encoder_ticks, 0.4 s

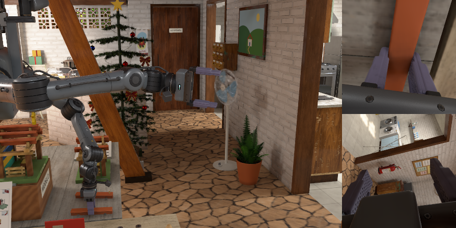R joints 96 63 -93 80 -14 -46 15, 754 -559 1499, 87 -49 -10, 3 -14 99, 94. L joints 53 5 -114 64 -51 -22 -42, 358 24 822, 0 0 -100, -20 -98 0, 33. Torso joints 654. Base. Camera 347 -1550 1692, 25 94 -25, 97 -26 -1
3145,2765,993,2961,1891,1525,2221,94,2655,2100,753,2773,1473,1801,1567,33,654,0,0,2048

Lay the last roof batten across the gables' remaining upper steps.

3145,2765,993,2962,1891,1525,2222,94,2707,2170,786,2920,1406,1770,1631,0,654,0,0,2048
